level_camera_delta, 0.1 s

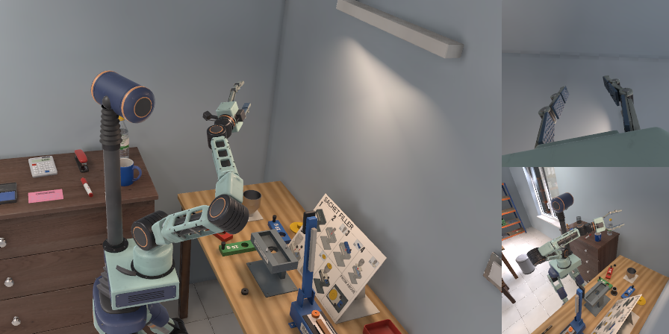R 35 688 1799, 28 -20 94, -35 -93 -9, 82. Base. Camera 2099, 4 48 88, 100 -9 0

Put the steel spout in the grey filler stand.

R526570499474497482496 B500500500
